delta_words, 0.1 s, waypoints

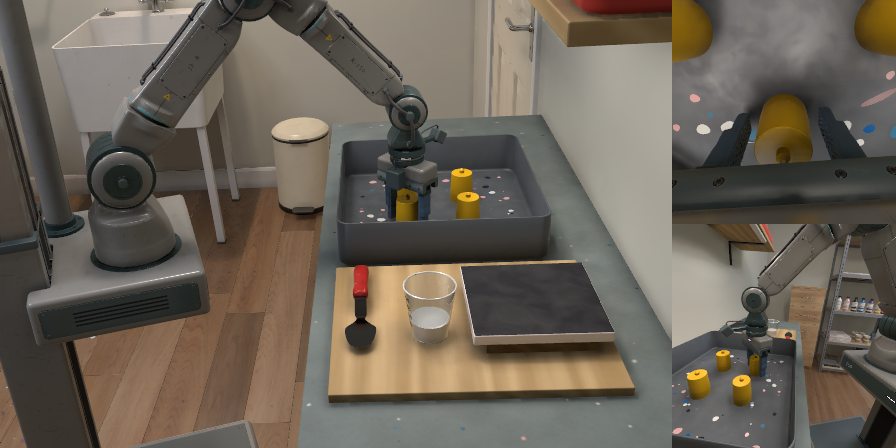R 99 709 1393, 0 100 1, 73 1 -69, 66. Base. Camera 734, -3 46 89, 100 6 0

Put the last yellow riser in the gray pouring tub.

R up 18 tipright 1 open 4 B500500500
